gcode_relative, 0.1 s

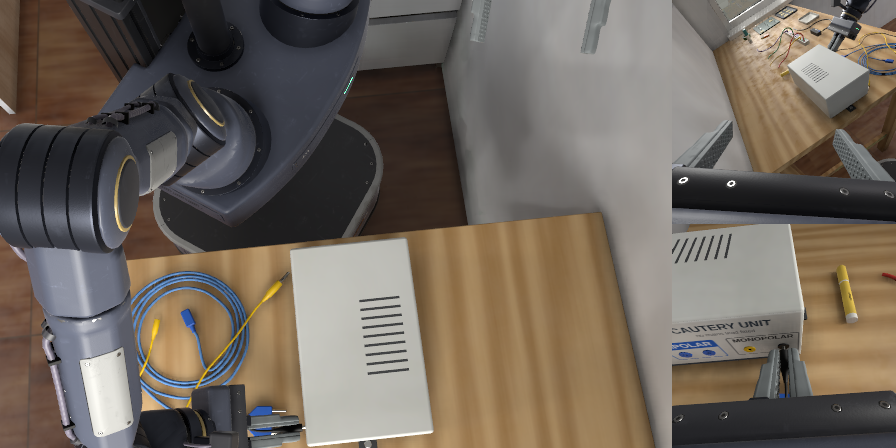R 362 -447 54, 63 43 -65, 56 -83 0, 9. L 406 33 300, 29 -81 -51, -90 -6 -42, 110. Camera 412 -410 922, -14 25 -96, 88 48 0

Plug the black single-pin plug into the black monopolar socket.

T1 G91 G1 X0.6 Y0.5 Z-0.1 A0.1 B-0.2 C0.0 S0.0
T2 G91 G1 X0.0 Y0.2 Z0.0
